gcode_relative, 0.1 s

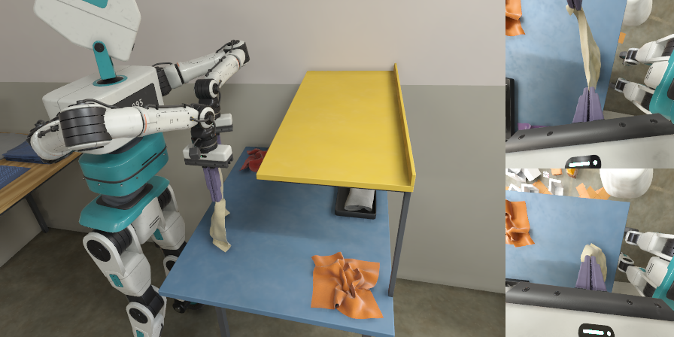R 414 -69 224, 3 1 -100, -100 -5 -3, 2. L 336 106 224, 7 -8 -99, -91 -41 -3, 2. Base. Camera 887 -815 841, -36 77 -52, 92 37 -9

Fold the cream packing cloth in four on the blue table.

T1 G91 G1 X11.4 Y5.4 Z-11.7 A0.2 B-1.0 C-0.1 S0.0
T2 G91 G1 X11.8 Y5.3 Z-10.9 A0.4 B-0.6 C0.0 S0.0
